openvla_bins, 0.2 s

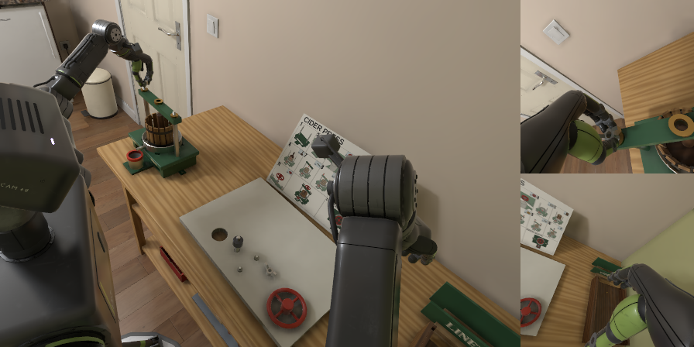R 174 127 478, -12 73 67, 90 -21 39, 96, tips 15 -12 123, 21 106 124, 4 106 125, -13 107 122, -28 104 102. L -430 -342 1152, -12 73 67, -49 54 -68, 11, tips 15 -30 124, 23 -55 125, 6 -58 125, -10 -43 56, -22 -42 51. Base. Camera 856, 12 -73 -67

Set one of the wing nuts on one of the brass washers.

128 128 128 128 128 128 255 128 128 128 128 128 128 128 128 128 128 128 128 128 128 128 127 130 128 127 134 134 0 128 128 128 128 128 128 128 128 128 128 128 128 128 128 128 128 128 128
